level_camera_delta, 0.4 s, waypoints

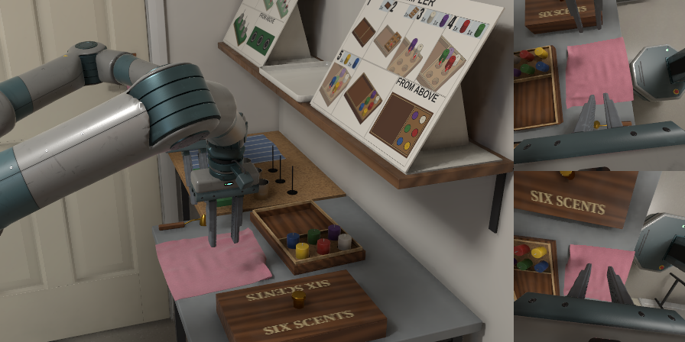R -77 637 1139, -6 99 16, -94 0 -33, 38. L -143 634 1326, 12 94 -33, -94 0 -33, 20. Base. Camera 751, 0 39 92, 100 1 0

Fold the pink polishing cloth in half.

R500500500500500500512 L499500500500500500530 B500500500
